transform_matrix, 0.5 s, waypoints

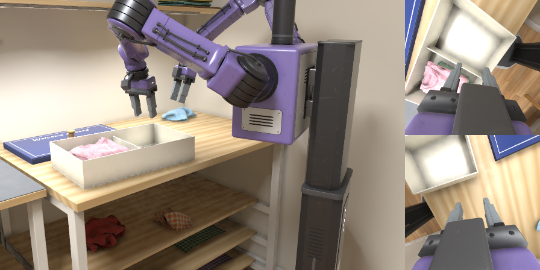R 502 -187 180, 17 26 -95, 87 -49 2, 50. L 475 71 176, 0 -24 -97, -100 2 0, 50. Base. Camera -259 1114 455, 43 -86 -27, -89 -45 1
right matrix: 0.461 0.871 0.169 0.502 0.831 -0.491 0.263 -0.187 0.312 0.019 -0.950 0.180; gripper: 0.050
left matrix: -0.016 -1.000 -0.005 0.475 -0.970 0.017 -0.244 0.071 0.244 0.001 -0.970 0.176; gripper: 0.050
base: 0.000 0.000 0.000

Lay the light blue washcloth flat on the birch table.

right matrix: 0.840 0.399 0.368 0.550 0.371 -0.917 0.148 -0.338 0.396 0.012 -0.918 0.180
left matrix: -0.016 -1.000 -0.005 0.475 -0.970 0.017 -0.243 0.071 0.243 0.001 -0.970 0.176
